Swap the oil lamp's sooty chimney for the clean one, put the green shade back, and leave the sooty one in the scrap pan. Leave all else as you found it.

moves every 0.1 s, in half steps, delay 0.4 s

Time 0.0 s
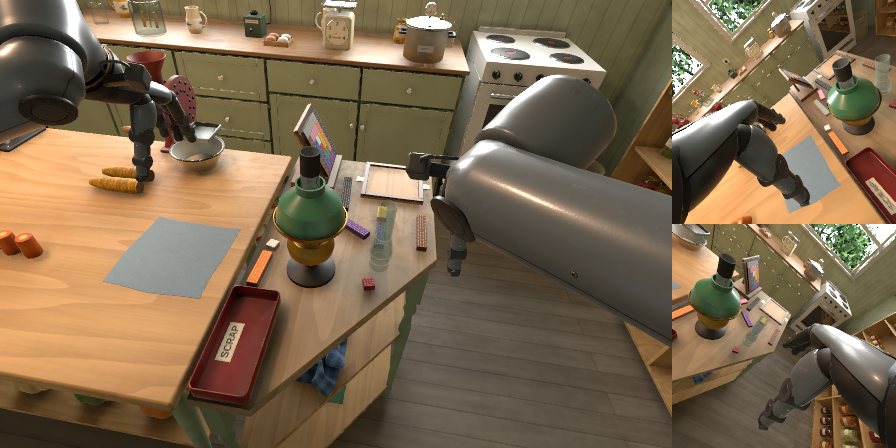C541 R542582341500600499518501598096t517487622i529606624m506607625r482607621e561523230 L439574375500600500482500402096t517513622i529394623m506393625r482393621e356565321

hold
R502498499
R507494502502500499500
R518488502504502501500
R527482505505504502500e523538492
R534480507506504504500e528552496
R534482512506502504500e532562500
R527486516506500504500e532572514
R516494522504496505500e531578527
R498496530501492504500e526580544
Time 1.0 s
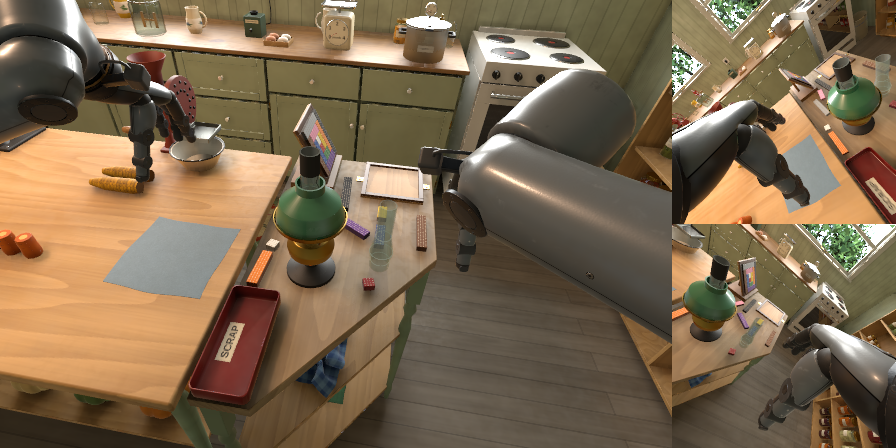C541 R545579342499600502520498598096t517487622i529606624m506607625r482607621e563528228 L439574375500600500482500402096t517513622i529394623m506393625r482393621e356565321

R482504538499488503500e518574559
R462504543498484501500e509568575
R448502546497480497500e502556578
R440500542496480495500
R437496537495482493500
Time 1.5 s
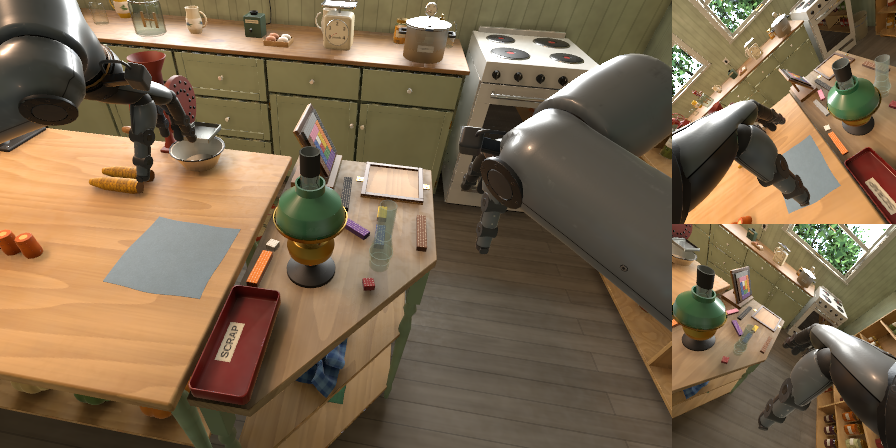C541 R550576347494600506518495598096t517487622i529606623m506607625r482607621e571547234 L439574375500600500482500402096t517513622i529394623m506393625r482393621e356565322

R443496530497484492500
R453496523498486494500
R470496512499490496500
R487498505
hold
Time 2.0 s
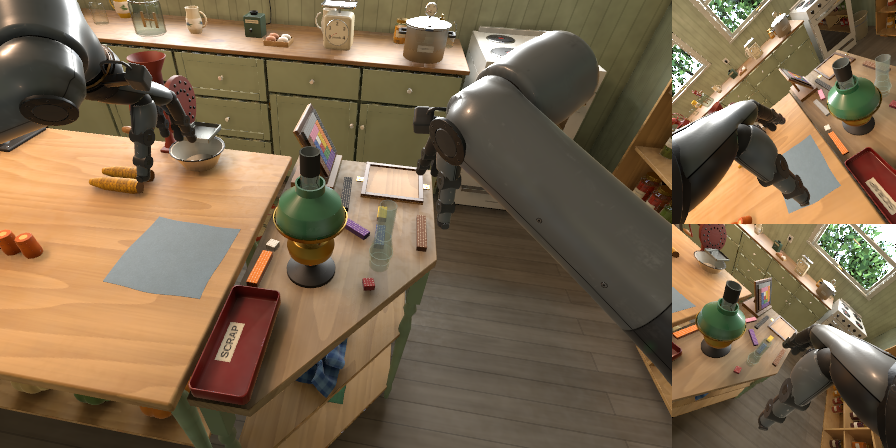C541 R537577358497600501501499600096t517487622i529606623m506607625r482607621e571561255 L439574375500600500482500402096t517513622i529394623m506393625r482393621e356565321

hold
hold
L500500500m500501500r500501500
L510500505t500496501i500504501m500505500r500505500
L523500511500502500500
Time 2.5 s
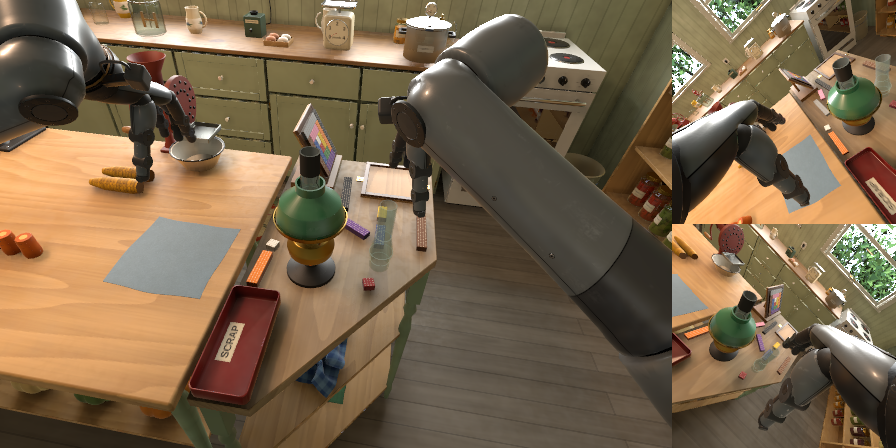C541 R530576362500600500493500600096t517487622i529606623m506607625r482607621e569562262 L439574375500600500482500402096t517513622i529394623m506393625r482393621e356565321

R500500500 L545502520500506500500i500504501m500505500r500504500
L566506530500508500500t500498501i500502500r500502500
L581506539500508500500m500501500
L591506542500510500500
L594506544500510500500
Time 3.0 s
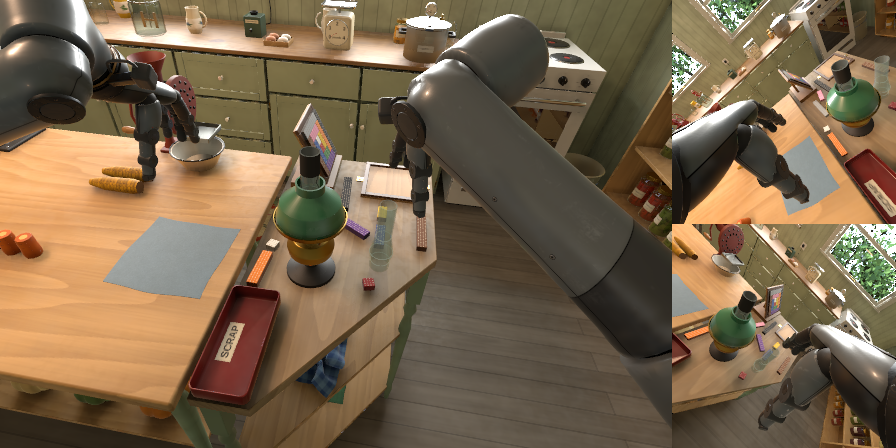C541 R530576362500600500493500600096t517487622i529606623m506607625r482607621e569562262 L441574376500600500481500402096t517510623i529398624m506397625r482397621e358565323

L594506544501510497500
L594506544501510497500
L594506544502510499500
L588506541502508499500
L578506536502508499500
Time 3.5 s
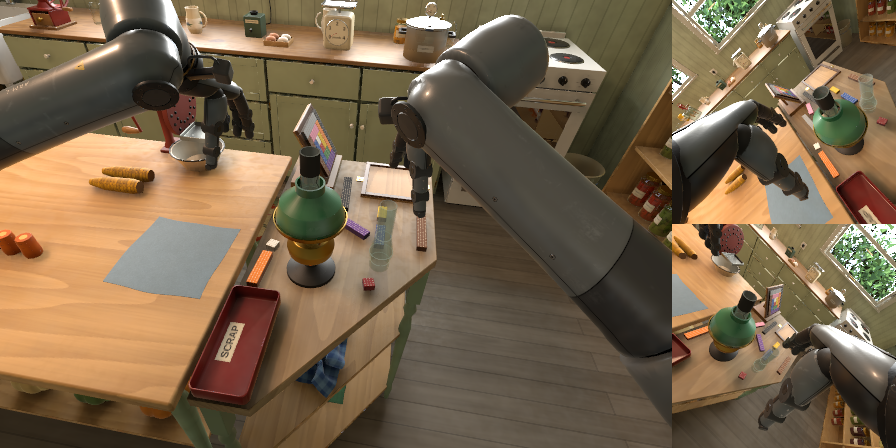C541 R530576362500600500493500600096t517487622i529606623m506607625r482607621e569562262 L463576387499600499473499404091t517508624i528400625m506399625r483399621e378563330

L558504526501506497500
L536502519501504497500
L519500512
L510500505
hold
